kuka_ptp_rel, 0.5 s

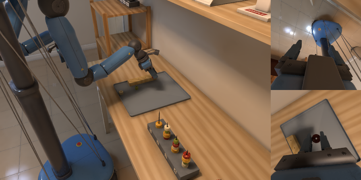R joints 3 2 108 -15 -84 -151, 537 -294 142, 43 -27 -86, -55 -84 -1, 29. L joints 4 -43 144 0 -102 -4, 180 222 132, 0 0 -100, 0 -100 0, 94. Torso joints 816. Base. Camera -166 -1077 816, 46 65 -60, 80 -60 -4

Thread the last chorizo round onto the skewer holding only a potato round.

R: PTP_REL {A1 10.48, A2 -11.98, A3 17.70, A4 -3.96, A5 -8.32, A6 7.01}
R: GRIP(27.3)
L: PTP_REL {A1 0.03, A2 0.08, A3 -0.04, A4 0.00, A5 -0.06, A6 -0.03}
